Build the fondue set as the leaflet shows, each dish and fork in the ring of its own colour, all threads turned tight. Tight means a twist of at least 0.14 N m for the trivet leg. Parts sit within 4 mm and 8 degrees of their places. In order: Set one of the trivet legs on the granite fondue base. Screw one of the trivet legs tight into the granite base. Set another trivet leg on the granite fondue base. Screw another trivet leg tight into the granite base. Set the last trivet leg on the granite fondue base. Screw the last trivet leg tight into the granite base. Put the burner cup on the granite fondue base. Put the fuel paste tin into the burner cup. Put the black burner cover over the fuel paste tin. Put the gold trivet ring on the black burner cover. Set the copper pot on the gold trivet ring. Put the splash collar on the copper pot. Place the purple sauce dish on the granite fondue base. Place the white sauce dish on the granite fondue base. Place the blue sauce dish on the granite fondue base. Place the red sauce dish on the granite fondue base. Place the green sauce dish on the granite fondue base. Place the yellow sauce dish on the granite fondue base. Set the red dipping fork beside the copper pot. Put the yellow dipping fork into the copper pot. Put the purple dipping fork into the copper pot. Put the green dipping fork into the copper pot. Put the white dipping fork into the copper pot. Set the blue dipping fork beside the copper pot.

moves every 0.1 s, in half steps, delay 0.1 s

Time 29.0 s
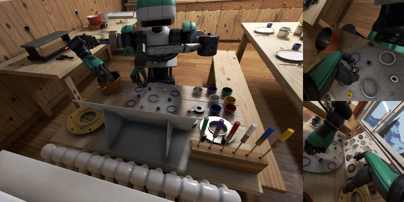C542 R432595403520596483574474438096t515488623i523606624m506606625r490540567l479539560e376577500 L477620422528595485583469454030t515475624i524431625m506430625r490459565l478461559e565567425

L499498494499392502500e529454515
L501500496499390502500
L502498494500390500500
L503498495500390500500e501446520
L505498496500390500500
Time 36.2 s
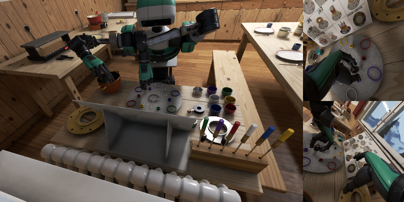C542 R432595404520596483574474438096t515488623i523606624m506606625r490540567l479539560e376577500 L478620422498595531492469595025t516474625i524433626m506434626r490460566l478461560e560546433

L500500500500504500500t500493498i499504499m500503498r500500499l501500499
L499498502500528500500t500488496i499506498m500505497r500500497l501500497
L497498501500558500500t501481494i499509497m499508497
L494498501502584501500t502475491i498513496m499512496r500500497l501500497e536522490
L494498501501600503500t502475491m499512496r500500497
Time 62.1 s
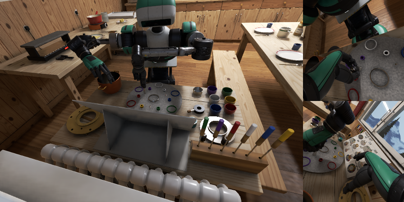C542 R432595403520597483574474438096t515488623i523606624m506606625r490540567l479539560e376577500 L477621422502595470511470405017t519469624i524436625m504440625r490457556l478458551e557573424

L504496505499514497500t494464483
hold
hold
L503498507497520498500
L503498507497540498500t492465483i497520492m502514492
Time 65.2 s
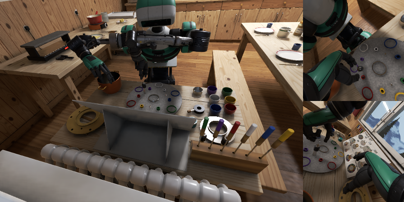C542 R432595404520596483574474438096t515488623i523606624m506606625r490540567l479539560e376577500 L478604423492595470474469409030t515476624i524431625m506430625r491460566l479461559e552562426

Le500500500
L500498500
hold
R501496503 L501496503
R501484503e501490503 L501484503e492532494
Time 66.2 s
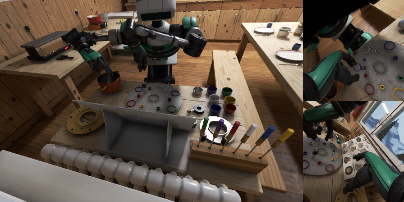C542 R432584405520596482574473438096t515488623i523606624m506606625r490540567l479539560e376571500 L478592423491595469474468409030t515476624i524431625m506430625r491459566l479461560e547566428

R501476496502500501500e508476496 L499474497e501458520
R501490498503500499500e508488496 L499486497e500466517
R501502498503500499500e505508496 L498500499503500499500
hold
R499504497
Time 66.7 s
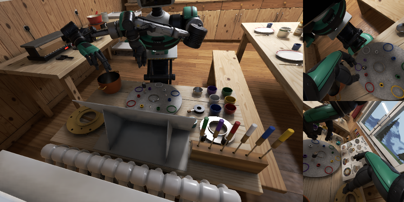C542 R432579404520596483574473438096t515488623i523606624m506606625r490540567l479539560e378568499 L478587423492595470474469409030t515476624i524431625m506430625r491459566l479461560e547560431

hold
hold
L512500489500494500500t500498500i500501500m500501500e516488499
L526504472500484500500t500492498i499504499m500504499r499500499l500499499e531478497
L545508448503470499500t500497500i500501500m500501500r499500500l500499500e550468498
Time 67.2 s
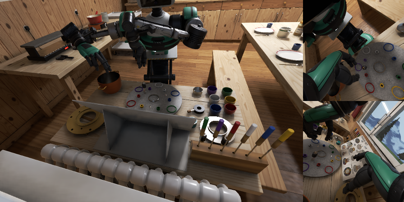C542 R432580404520597483574474438096t515488623i523606624m506606625r490540567l479539560e378569499 L478588422492595471475470408030t515475624i524431625m506431625r491459566l479461560e548559431

L558508433507456500500t500502500e559472499
L567508420510444500500r500500501l500500501e556490500
L568510418511436502500e552506499
L566510422511432502500e548510501
L564510428509432504500e549510502
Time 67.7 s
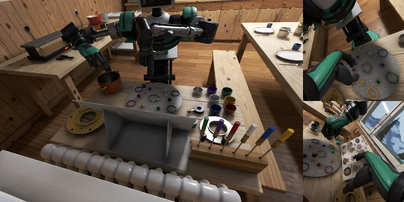C542 R432580404520597483574474438096t515488623i523606624m506606625r490540567l479539560e378569499 L493591405503597476514476404028t515475624i524432625m506432625r490459566l478461560e561555431

L558508433509434504500
L557508435508434506500
L554508435505432506500
L555508438505432506500
L553508440506434509500
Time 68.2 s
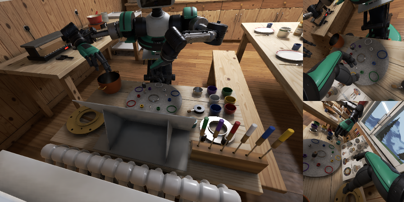C542 R432580403520597483574474438096t515488623i523606624m506606625r490540567l479539560e378569499 L509593387510599489568485428028t515475624i524432625m506432625r490459566l478461560e573559431

L553508440505434511500e545506512
L552508441503432509500e549502514
L554506442502432508500
L554508442500434510500
L552508441498434511500
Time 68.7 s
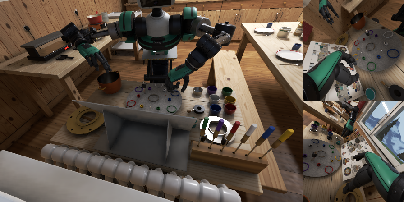C542 R432580404520597483574474438096t515488623i523606624m506606625r490540567l479539560e378569499 L524596370504600499599496486028t515475624i524432625m506432625r490459566l478461560e586561435

L554508442498432511500
L554506442496432509500
L555508441495434511500e540500523
L556510439493434510500
L559508436492432509500
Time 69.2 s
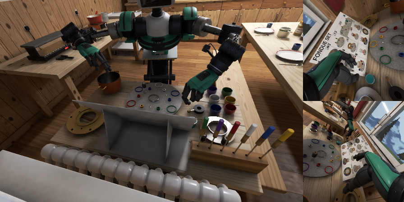C542 R432580404520597483574474438096t515488623i523606624m506606625r490540567l479539560e378569499 L538598355495600498589505545028t515475624i524432625m506432625r490459566l478461560e596563440

L560512434493432507500
L565516430491434506500
L568518425491434506500
L565522426489440505500e488496492
L558524433492450502500
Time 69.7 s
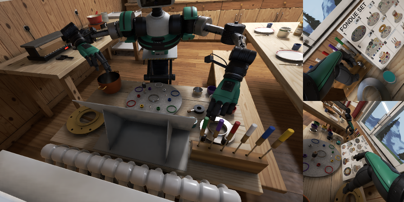C542 R432580404520597483574474438096t515488623i523606624m506606625r490540567l479539560e378569499 L554602336492599488547514587028t515475624i524432625m506432625r490459566l478461560e597563441

L541524451493466500500
L523524470496478499500
L511516488
L502506497
L500500500498500499500
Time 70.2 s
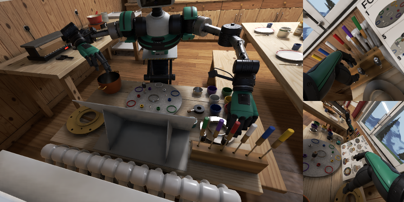C542 R432580403520597483574474438096t515488623i523606624m506606625r490540567l479539560e378569499 L562607327495598483526518595028t515475624i524432625m506432625r490459566l478461560e594564439

hold
hold
hold
L496512495
L493526488501500498500
L493542485
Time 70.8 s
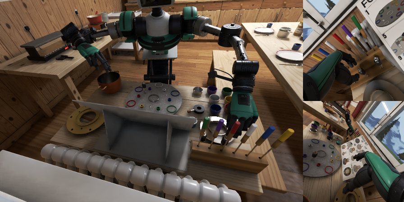C542 R432580404520597483574474438096t515488623i523606624m506606625r490540567l479539560e378569499 L562608326495598482526518595028t515475624i524432625m506432625r490459566l478461560e593564439

L495546487
L497544493
L499534497t500498500i500502500m500502500
L500518500t500493500i500504500m500504500
Lt500491500i500504500m500504500
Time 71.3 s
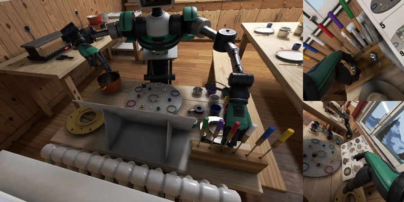C542 R432580404520597483574474438096t515488623i523606624m506606625r490540567l479539560e378569499 L561619323496598483526517595026t515474624i524433625m506433625r490459566l478461560e588570436

Lt500497500i500504500m500504500
Lt500501500i500501500m500501500
Lt501487496i499507498m499506497r500500498l501500498
L500500500t503472490i498512496m499512495r500500497
Lt504464483i497517493m499516492r500500497l501500497
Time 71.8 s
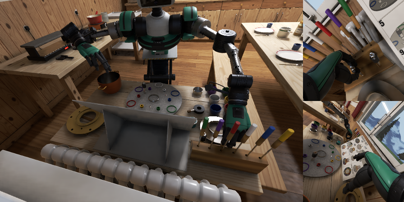C542 R432580404520597483574474438096t515488623i523606624m506606625r490540567l479539560e378569499 L561620324496598483526517595019t515470624i524437625m506436625r490459565l479461559e588570436

L500496500t504466484r500500497
L500480500t504466484i497518493m500517492r500500497l501500498
L498458503500498500500i497519493r500500497l500500498
L487432515500494500500r500500497l500500498e526460511
L475418534500490500500l500500498e541448518
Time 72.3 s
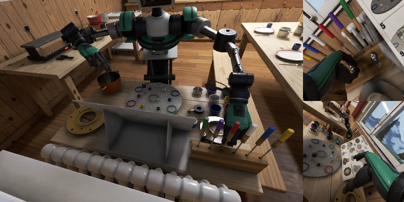C542 R432580403520597483574474438096t515488623i523606624m506606625r490540567l479539560e378569499 L561614324496599483525517595017t515468624i524437625m507436624r490460561l479460555e590566437

L453438565500484500500r500499497l500499498
L432468592500480500500
L419494607502476501500r500499498l500499498
L416502608501474503500
L412506604502472501500
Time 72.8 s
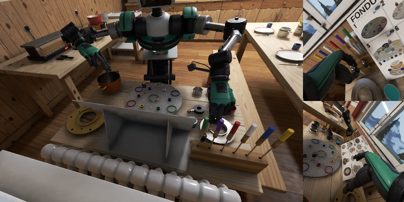C542 R432580404520597483574474438096t515488623i523606624m506606625r490540567l479539560e378569499 L546604344499598482508518598017t515468624i524437625m507436624r490459557l478459552e602558444

L408508599502472501500r500499499l500499499e480490486
L399506594502470501500e458486473
L398508588501470498500e440492464
L392506583501470498500e420496457
L388510578503472499500e404500456
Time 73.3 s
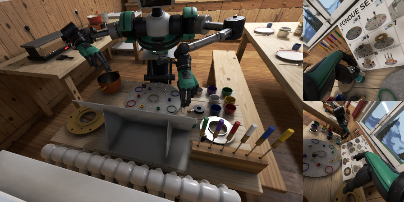C542 R432580404520597483574474438096t515488623i523606624m506606625r490540567l479539560e378570499 L522606368503598482483519597016t515468624i524437625m507436624r490458556l478458551e591556438

L384508573502474501500e387498459
L385512569503476499500e380504466
L394516563501480498500e385510477
L408518553500484500500e397514488
L435524538500490500500
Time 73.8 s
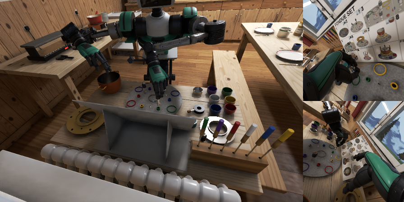C542 R432580404520597483574474438096t515488623i523606624m506606625r490540567l479539560e378569499 L496609384506598483464518591017t515468624i524437625m507436624r490458556l478458551e568557431

L464524521500494500500
L486516510
L496504502
hold
hold
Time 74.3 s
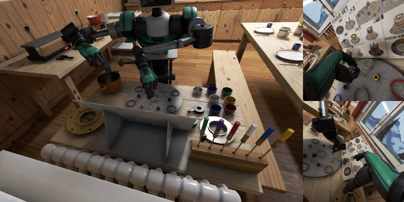C542 R432580404520597483574474438096t515488623i523606624m506606625r490540567l479539560e378569499 L487614390507598483459518589016t515468624i524437625m507436624r490458556l478458551e557560430

hold
L498504499504500501500
L498510499508500498500
L497514501507500500500
L497514501504500501500
L500514500
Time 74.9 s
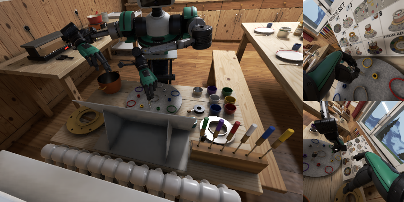C542 R432580404520597483574474438096t515488623i523606624m506606625r490540567l479539560e378569499 L486616390507599488459514590016t515468624i524437625m507436624r490458556l478458551e556561430

L500516500501504498500
L502516501501522498500
L503516502501544498500e549494500
L506516502500564500500e574490502
L506504502500578500500e586486508
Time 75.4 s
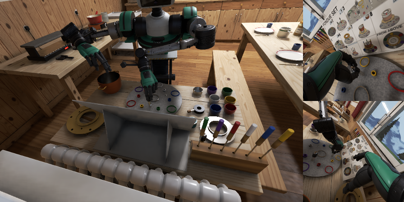C542 R432580404520597483574474438096t515488623i523606624m506606625r490540567l479539560e378569499 L486618390506599487478514596016t514468624i524438625m507436624r490458556l478458551e560561430

L502502504500584500500i498516494m498517493r499499500
L502502504500586500500
L503504502500586500500e581496524
L503502502500584500500
L503502502502574501500
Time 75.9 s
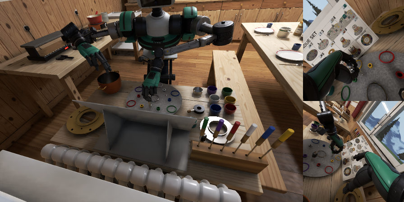C542 R432580404520596483574474438096t515488623i523606624m506606625r490540567l479539560e378569499 L487618390495599487555514582015t515467623i525438625m504436625r490457556l478458551e585559435

L502502501501560503500
L500502500501536503500
hold
L499502502500502500500
hold
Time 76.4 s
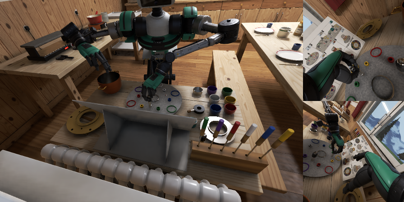C542 R432580404520597483574474438096t515488623i523606624m506606625r490540567l479539560e378569499 L487618390491599489576514563015t515467623i525438625m504436625r490457556l478458551e589558437

hold
Lt503474490i497512496m501513495
Lt501491498i499504499m501505499
Lt500501500i500499500m500499500
Lt500501500i500499500
Lt500501500i500498500m500498500
Lt500501500i500498500m500498500
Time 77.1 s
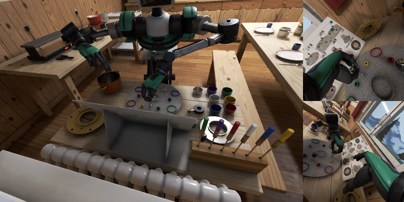C542 R432580404520597483574474438096t515488623i523606624m506606625r490540567l479539560e378569499 L487619390491599489576514563019t514470624i525437625m504434625r490457556l478458551e589559437

Lt500506500i500495500m500496500r500501501l500501501
Lt501507500m501495500r500502504l500500503
Lt501504500i499497500m502497500r500501503l500501504
Lm502500500r500501506l501503504
L501498498501496498500m501502500l501502504
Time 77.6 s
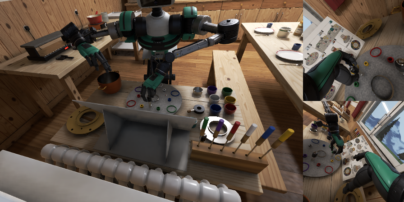C542 R432580404520597483574474438096t515488623i523606624m506606625r490540567l479539560e378569499 L487619390491599489576514563031t515476624i524432625m505429625r490459560l478459554e589559437

L501496496507474497500r500501505l501501504e483490493
L497494493513448495500i500499500r500500502
L496496495517424492500r500500502e446488480
L498498496517408492500
L497500498516402494500e420490479
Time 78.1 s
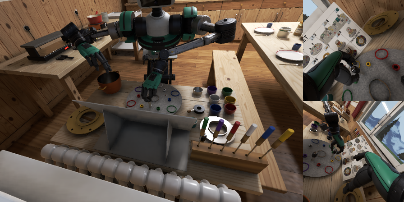C542 R432580404520597483574474438096t515488623i523606624m506606625r490540567l479539560e378569499 L487618389497600497545504589030t515476624i524431625m506431625r490460565l478461559e579557433

L498500499517400497500
L501500498518398498500e414500487
L501502498519398501500
L503502499518400505500e430512496
L504502501516400509500
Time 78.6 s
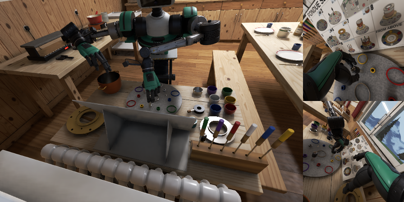C542 R432580404520597483574474438096t515488623i523606624m506606625r490540567l479539560e378569499 L487619389494599510458488590030t515476624i524430625m506431625r490460566l479461559e560558430

L504500501514400512500
L503502502513402513500e461522500
L503502502509414516500
L503502502507430515500t500499500i500502500m500502500
L503500502503460509500t500496500i500504500m500505500
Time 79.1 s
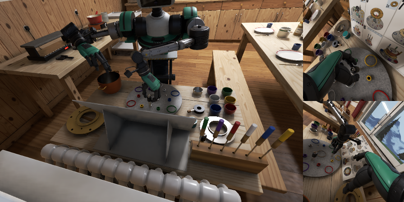C542 R432580404520597483574474438096t515488623i523606624m506606625r490540567l479539560e378569499 L487619389473596507408472529030t515476624i524431625m506431625r490460566l478461559e552563430

L502500501502486504500
Li500504500m500504500
L500500500t500501500i500499500m501500500
Lt501487497i499505499m500506498r500500499l500500499
Lt503473490i498512496m500512494r500500497l501500497
